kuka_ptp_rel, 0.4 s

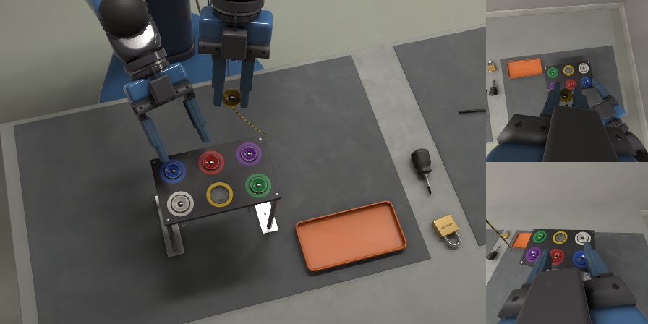R joints -9 4 112 1 -59 -1, 625 -125 243, 83 15 -54, 18 -98 0, 64. L joints -26 39 98 -2 -107 2, 634 -48 375, 46 -20 -86, -39 -92 0, 27. Torso joints 805. Camera 1042 -199 1128, -37 16 -91, 33 94 3

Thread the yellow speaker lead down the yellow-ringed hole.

R: PTP_REL {A1 -3.68, A2 4.65, A3 -6.57, A4 -6.39, A5 1.17, A6 7.00}
L: PTP_REL {A1 -2.27, A2 8.90, A3 -19.69, A4 -7.49, A5 8.99, A6 12.29}
L: GRIP(0.0)
